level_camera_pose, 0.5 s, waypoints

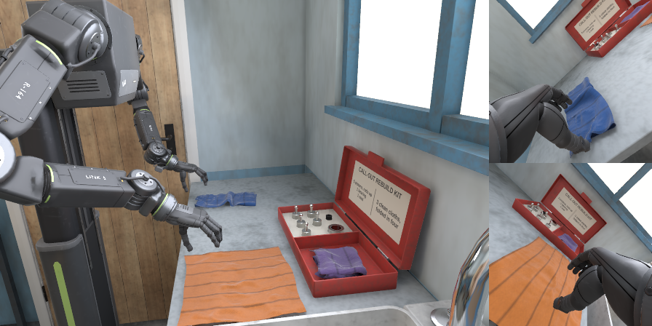R -118 397 686, 21 98 2, 97 -21 10, 53, tips 13 6 105, 18 72 106, 3 73 106, -11 73 103, -23 74 92. L -214 440 1197, 28 96 3, -95 28 -10, 66, tips 13 0 105, 18 -79 106, 4 -78 105, -10 -79 102, -23 -78 90. Base. Camera 514, -1 28 96, 100 5 0
R470599421521598502597479510053t500500500i500500500m500500500r500500500l500500500 L447610549528596503405528490066t500500500i500500500m500500500r500500500l500500500 B500500500

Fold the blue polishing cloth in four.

Rl500500499 L444629549537593504407537491080t500508500i500493500m500492500r500492500l500492496
